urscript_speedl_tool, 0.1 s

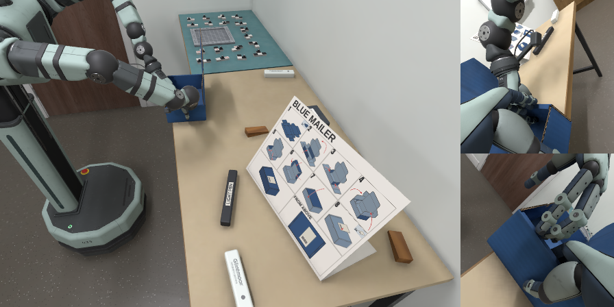R -174 702 910, -2 100 8, -23 -9 97, 6, tips 11 31 104, 18 51 105, 3 50 103, -10 49 100. L -261 644 933, -3 99 -14, -82 6 57, 81, tips 13 11 103, 17 -89 104, 5 -89 105, -10 -90 102. Base. Camera 1511, 1 71 70, 100 -1 0

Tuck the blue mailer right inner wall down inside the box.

speedl(in_tool([0.000, 0.000, 0.000, 0.00, 0.00, 0.00]), a=5) # right
rq_move(235) # right
set_thumb([0.000, -0.030, 0.010]) # right
set_index([0.000, 0.011, -0.007]) # right
set_middle([0.000, 0.000, 0.000]) # right
set_ring([0.000, 0.000, 0.000]) # right
speedl(in_tool([0.000, 0.000, 0.000, 0.00, 0.00, 0.00]), a=5) # left
rq_move(0) # left
set_thumb([0.000, 0.000, 0.000]) # left
set_index([0.000, 0.000, 0.000]) # left
set_middle([0.000, 0.000, 0.000]) # left
set_ring([0.000, 0.000, 0.000]) # left
set_base([0.000, 0.000, 0.00])
